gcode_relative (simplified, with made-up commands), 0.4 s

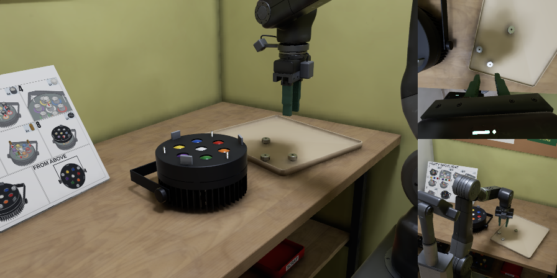R 437 -138 146, 0 0 -100, 14 -99 0, 33. Base. Camera -49 677 414, 64 -69 -34, -74 -67 -4

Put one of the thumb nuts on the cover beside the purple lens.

G91 G1 X-0.6 Y-8.5 Z-50.3 A0.2 B0.2 C1.5 S33.3
